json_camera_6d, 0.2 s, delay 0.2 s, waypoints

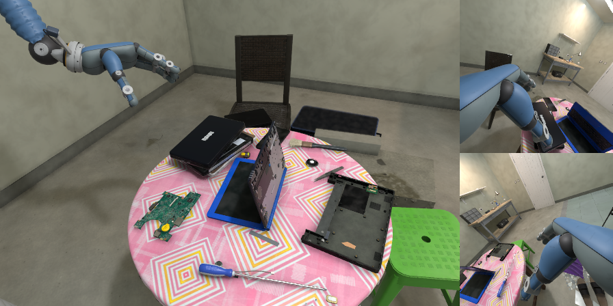R -86 304 277, 32 -5 95, 93 20 -30, 154, tips 26 -17 196, 37 167 199, 7 168 200, -22 168 194. L -237 -214 865, 75 67 2, -55 64 -54, 154, tips 26 17 196, 37 -167 199, 7 -168 200, -22 -169 194. Camera 1298, -7 -78 -62
{"right": {"position": [-0.086, 0.304, 0.277], "rotation": [0.174, -0.979, -0.111, 0.932, 0.200, -0.304], "gripper": 0.154, "thumb": [0.026, -0.017, 0.196], "index": [0.037, 0.167, 0.199], "middle": [0.007, 0.168, 0.200], "ring": [-0.022, 0.168, 0.194]}, "left": {"position": [-0.237, -0.214, 0.865], "rotation": [0.370, -0.392, -0.842, -0.553, 0.635, -0.539], "gripper": 0.154, "thumb": [0.026, 0.017, 0.196], "index": [0.037, -0.167, 0.199], "middle": [0.007, -0.168, 0.200], "ring": [-0.022, -0.169, 0.194]}}

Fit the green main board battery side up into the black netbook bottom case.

{"right": {"position": [-0.084, 0.327, 0.295], "rotation": [0.174, -0.978, -0.111, 0.931, 0.200, -0.304], "gripper": 0.154, "thumb": [0.026, -0.017, 0.196], "index": [0.037, 0.167, 0.199], "middle": [0.007, 0.168, 0.200], "ring": [-0.022, 0.168, 0.194]}, "left": {"position": [-0.236, -0.215, 0.865], "rotation": [0.368, -0.392, -0.843, -0.554, 0.636, -0.538], "gripper": 0.154, "thumb": [0.026, 0.017, 0.196], "index": [0.037, -0.167, 0.199], "middle": [0.007, -0.168, 0.200], "ring": [-0.022, -0.169, 0.194]}}
